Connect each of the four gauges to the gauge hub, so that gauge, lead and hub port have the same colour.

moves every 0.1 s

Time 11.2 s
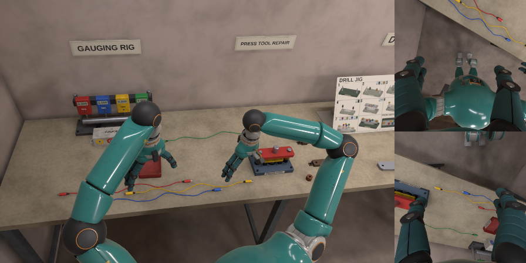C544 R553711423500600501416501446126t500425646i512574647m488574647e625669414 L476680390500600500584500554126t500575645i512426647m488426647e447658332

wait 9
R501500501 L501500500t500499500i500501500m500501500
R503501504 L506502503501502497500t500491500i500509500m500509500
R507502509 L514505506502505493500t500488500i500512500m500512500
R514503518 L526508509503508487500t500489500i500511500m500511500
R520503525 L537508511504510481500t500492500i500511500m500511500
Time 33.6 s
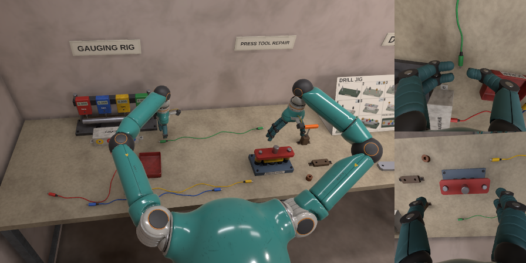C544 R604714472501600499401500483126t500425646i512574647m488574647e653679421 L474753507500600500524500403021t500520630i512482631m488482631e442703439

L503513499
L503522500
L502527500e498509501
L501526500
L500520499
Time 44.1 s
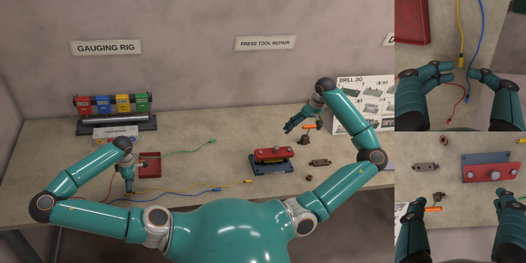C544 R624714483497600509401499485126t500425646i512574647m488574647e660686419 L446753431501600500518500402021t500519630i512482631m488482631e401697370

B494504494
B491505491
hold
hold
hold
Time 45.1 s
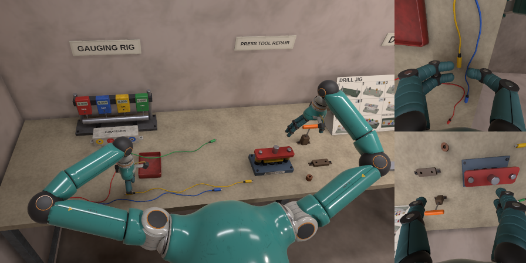C544 R626714479497600509401499486126t500425646i512574647m488574647e660686414 L446753430501600500516500401021t500519630i512482631m488482631e400697370

L500506501
L500514501
L500522501
L500526501500500501500
L500524501
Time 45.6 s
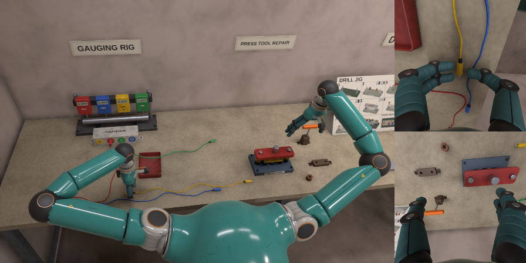C544 R626714479497600509401499486126t500425646i512574647m488574647e660686414 L446763430500600499516499401021t500519630i512482631m488482631e400698371

L500520501
L500513500
L500508500
L500504500
hold
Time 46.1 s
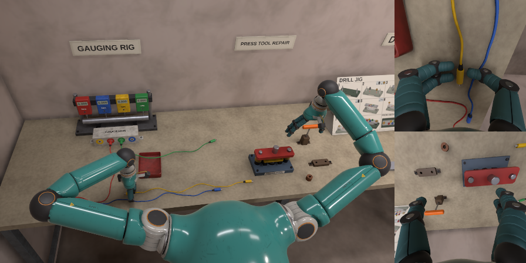C544 R626714479497600509401499486126t500425646i512574647m488574647e660686414 L446768430500600500516500401021t500519630i512482631m488482631e400699372

hold
Lt500495500i500505500m500505500
hold
Lt500495500i500505500m500505500
Lt500496500i500506500m500505500
Li500505500m500505500
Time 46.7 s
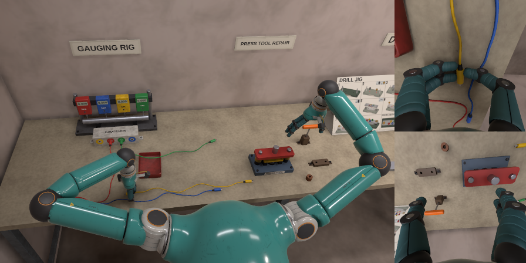C544 R626714479497600509401499486126t500425646i512574647m488574647e660686414 L446768430500600500516500401009t500514630i512489631m488488631e400699372

Lt500502500i500506500m500501500
Lt500500499i500501499m500501499
Lt500497497i500501498m500502498
Lt500494497i500501498m500503498
Lt500494497i500503498m500504498
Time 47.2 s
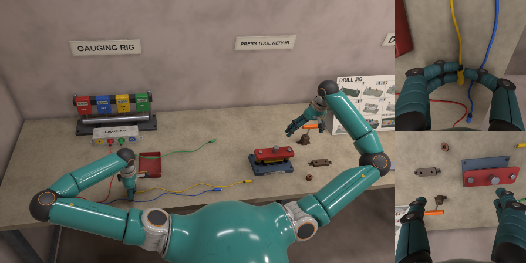C544 R626714479497600509401499486126t500425646i512574647m488574647e660686414 L446768430500600500516500401007t500513629i512490630m488489630e400699372

Li500504498
Lm500505498
hold
Li500504498
hold
L500497500t500490494i500508496m500508496
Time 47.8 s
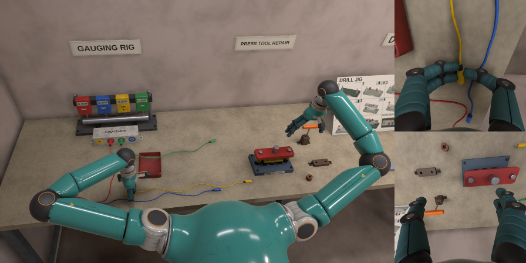C544 R626714479497600509401499486126t500425646i512574647m488574647e660686414 L446768430500600500516500401006t500513629i512491630m488489630e400699372

L499490501t500484490i500513493m500513493
L498482503500504500500t500481487i500515491m500516491
L495475504500510500500i500515491
L490472509500516500500i500516490m500517490
L484474517500522500500
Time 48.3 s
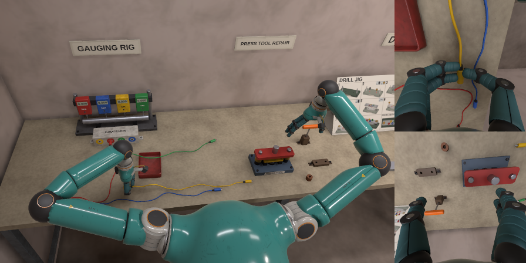C544 R626714479497600509401499486126t500425646i512574647m488574647e660686414 L444758432500600500502500400004t500512629i512492630m488490630e400698371

L478480523500526500500t500481486
L474486527500527500500
L473492529500528500500
L472496529500528500500
L471499529500528500500
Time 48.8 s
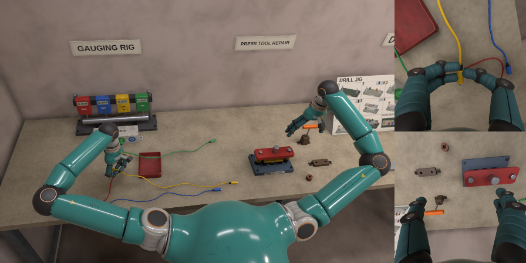C544 R626714479497600509401499486126t500425646i512574647m488574647e660686414 L429751447501600499453500412004t500512629i512492630m488490631e400699378

L472502529500528501500
L472504530501528501500e504502520
L472504530501528500500
L473504530501528500500
L474507530500528501500
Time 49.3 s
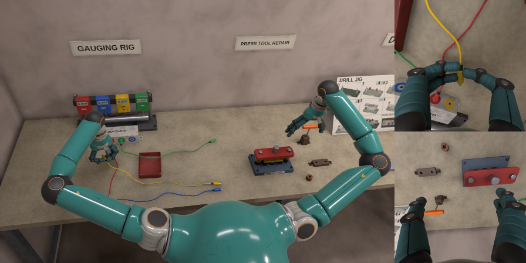C544 R626714479497600509401499486126t500425646i512574647m488574647e660686414 L414752463501600499415501448004t500512629i512492630m488490631e402701389

L476509530500527501500
L479510529501525501500
L483511527501521501500
L487514525501516500500
L492514521501509500500
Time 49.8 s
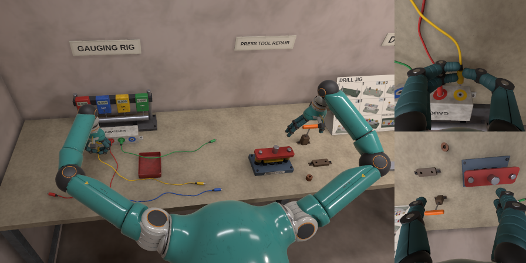C544 R626714479497600509401499486126t500425646i512574647m488574647e660686414 L402759478501600499401501487004t500512629i512492630m488490631e407707404

L496511514
L499507508500501501500
L500503503
hold
hold
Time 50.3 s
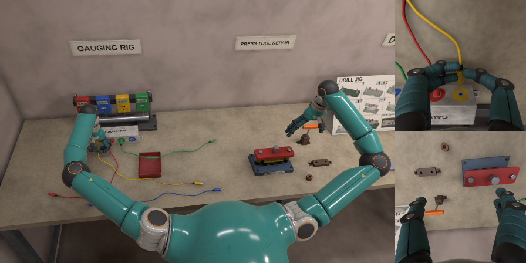C544 R626714479497600509401499486126t500425646i512574647m488574647e660686414 L401762482500600499400500490004t500512629i512492630m488490631e409709408

L499500504502499500500
L499500508503498500500
L499500510
L499500511501499501500
L499499511
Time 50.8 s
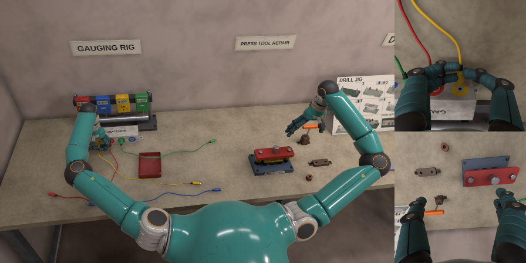C544 R626714479497600509401499486126t500425646i512574647m488574647e660686414 L401762486500600502401500488004t500512629i512492630m488490631e410709411

L499500510
L498500509
L498500509
L499500510501500500500
L499500511
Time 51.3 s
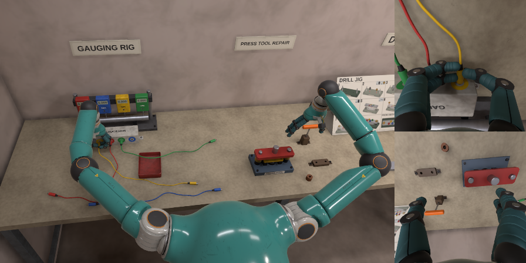C544 R626713479497599510401499486126t500425646i512574647m488574647e660686414 L400762490499600502401500488004t500512629i512492630m488489631e414710416

hold
hold
hold
L499500504
L500500502
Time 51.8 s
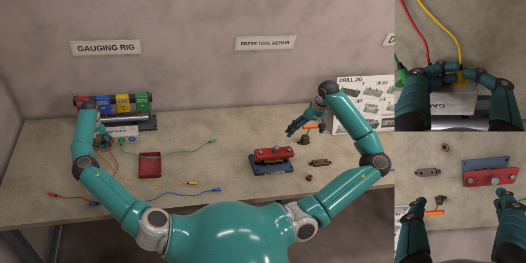C544 R626713479497599510401499486126t500425646i512574647m488574647e660686414 L400762490499600502401500488004t500512629i512492630m488489631e414710416

L500500500
L500500499
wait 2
Li500516490
Lt500487490i500510493m500512492
L500500500t500498497i500499498m500501497
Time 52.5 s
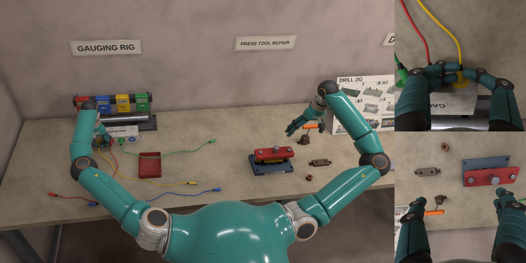C544 R626714479497600509401499486126t500425646i512574647m488574647e660686414 L400762490499600503401500488004t500512629i512492630m488490631e413710415

Lt500507501i500491500m500493500
Lt500508501i500490500m500492500
Lt500508501i500491501m500492500
Lt500504500i500496501m500497500
Lt500501499
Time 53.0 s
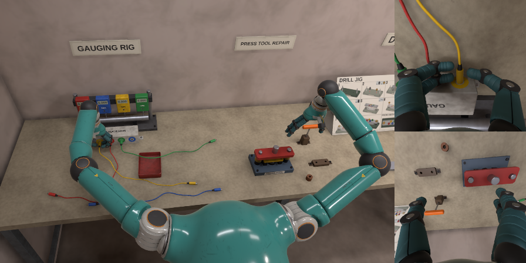C544 R626714479497600509401499486126t500425646i512574647m488574647e660686414 L400762490499600503401500488021t500520630i512482630m488482630e413710415

Lt500499500
hold
Lm500499501
hold
L500499500
Re500500500 L501493497e499493497
L504485492500501500500
L517478484500504500500m500501500
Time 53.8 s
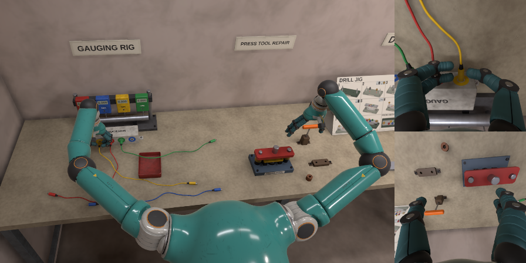C544 R626714479497600509401499486126t500425646i512574647m488574647e660686414 L402758488499600503401500489021t500519630i512481631m488481631e412708413

L532477477500508500500
L545481475500513500500
L553487475499517500500
L556493475499519500500
L558495476499520499500e498493493
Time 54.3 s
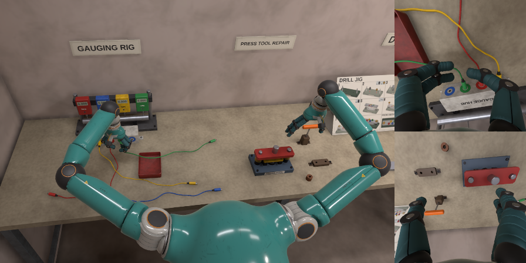C544 R626714479497600509401499486126t500425646i512574647m488574647e660686414 L429750475499600503402499518020t500519630i512481631m488482631e407703403

L558497477499520499500
L558498478499519499500
L559499478499519499500
L558499478499519500500
L558499478499520500500e514495520
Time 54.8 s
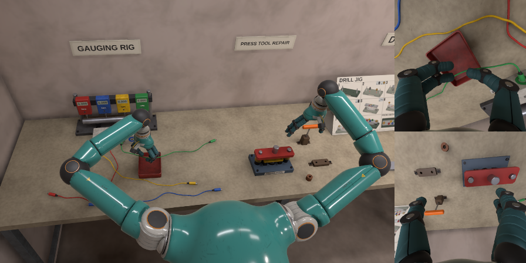C544 R626714479497600509401499486126t500425646i512574647m488574647e660686414 L461749463500600502415499553020t500519630i512481631m488482631e409702407

L559498478499520499500
L558498478499519499500
L558499478499519500500
L558499478499519500500
L558499477499519500500e534495531
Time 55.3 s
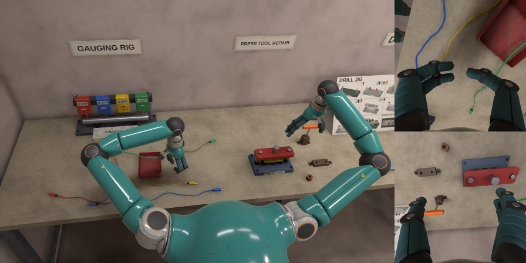C544 R626714479497600509401499486126t500425646i512574647m488574647e660686414 L493748452500600501440499580020t500519630i512481631m488482631e422700423

L557499478499520499500e540494530
L557500478499520499500e546494529
L558501478500519500500e549496528
L555502479500518500500
L548504482500515499500
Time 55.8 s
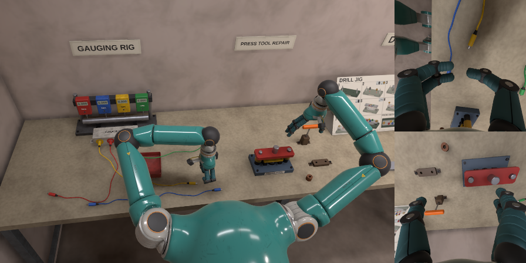C544 R626714479497600509401499486126t500425646i512574647m488574647e660686414 L525748440500600500472500596020t500519630i512481631m488482631e448697439

L539506485500512499500
L525509490500508500500
L512510495
L504507499499501499500
L500503500
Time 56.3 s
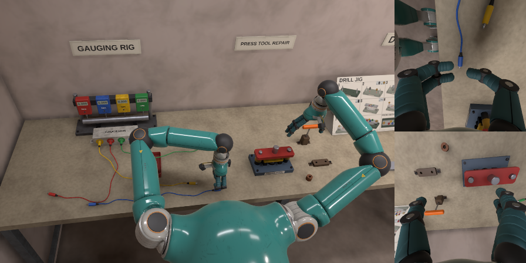C544 R626714479497600509401499486126t500425646i512574647m488574647e660686414 L534752437500600499482501598020t500519630i512481631m488482631e460700444

hold
hold
L499506500
L499514500501500500500
L499522501e499510502
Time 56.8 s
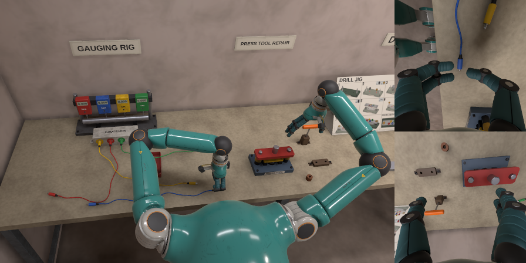C544 R626714479497600509401499486126t500425646i512574647m488574647e660686414 L534757437500600500482500598020t500519630i512481631m488482631e459701444

L499527500e500511502
L499526500500501501500
L500521500
L500513500
L500508500
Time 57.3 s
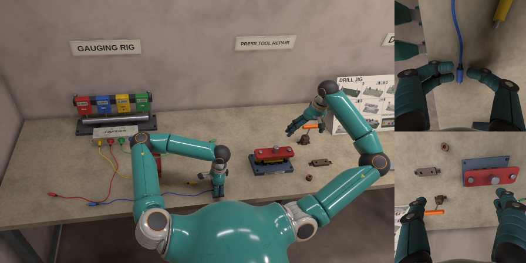C544 R626714479497600510401498486126t500425646i512574647m488574647e660687414 L534768437499600500483500599020t500519630i512481631m488482631e460707445

L500504500
hold
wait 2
Lt500495500i500505500m500505500
hold
Li500505500m500505500
